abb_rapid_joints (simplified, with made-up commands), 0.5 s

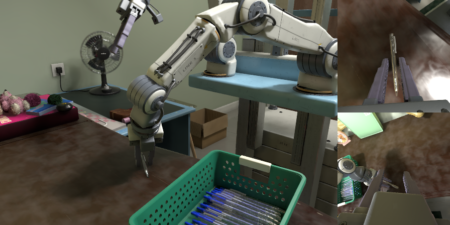R joints 10 -1 118 35 30 -18, 733 -191 311, 63 19 -76, -17 -92 -37, 40. L joints -16 62 67 30 62 59, 760 -61 15, -22 -39 -89, -86 51 0, 21. Torso joints 611. Camera 1161 473 387, -64 -69 -33, -73 69 -2
T_ROB_R: MoveAbsJ [9.7,-1.2,118.0,35.3,30.1,-18.0], v10, fine, tool0;
T_ROB_R: g_MoveTo 39.8;
T_ROB_L: MoveAbsJ [-15.8,62.0,66.9,29.8,61.6,58.5], v10, fine, tool0;
T_ROB_L: g_MoveTo 21.2;
Set_torso [610.8];

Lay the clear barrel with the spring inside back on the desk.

T_ROB_L: MoveAbsJ [-15.7,59.5,67.6,29.2,63.3,59.4], v20, fine, tool0;
T_ROB_L: g_MoveTo 31.5;
